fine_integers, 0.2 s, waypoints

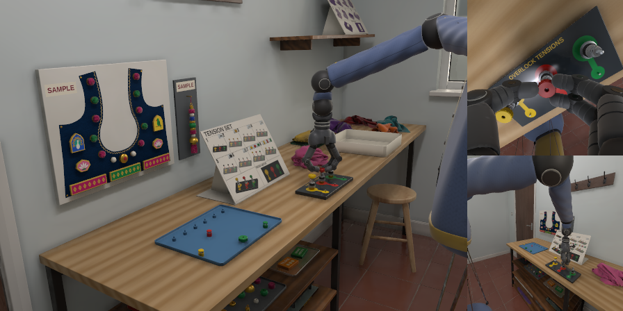R 730 -547 67, 0 0 -100, -62 -79 0, 16, tips 0 -20 158, 15 18 160, -15 18 159. Camera 3 915 581, 61 -75 -26, -78 -62 -4
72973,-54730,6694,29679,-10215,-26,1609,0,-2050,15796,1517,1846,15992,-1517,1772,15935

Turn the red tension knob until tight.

73080,-54811,6715,26844,-16280,-55,163,0,-1641,15573,1517,1436,15807,-1517,1451,15780
